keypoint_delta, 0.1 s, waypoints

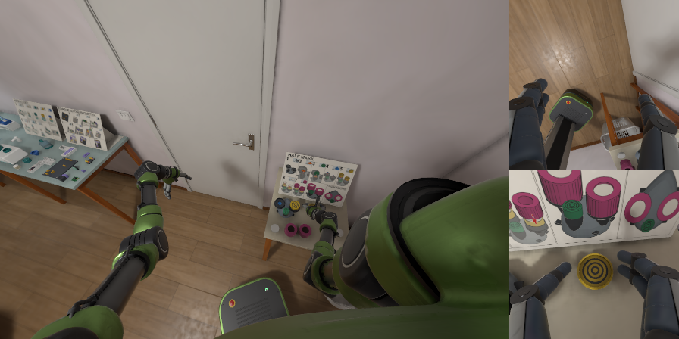R 373 987 481, 30 71 64, 94 -12 -31, 66, tips 0 -42 145, 12 41 146, -12 42 147. L -419 802 507, -1 100 4, 63 -3 78, 126, tips 0 75 145, 12 -74 147, -12 -74 147. Base. Camera 1832, 0 79 62, 100 0 0

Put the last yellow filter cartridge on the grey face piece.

R500515501497501499505500496t500500500i500500500m500500500 L500500500499500500499500500 B500501500
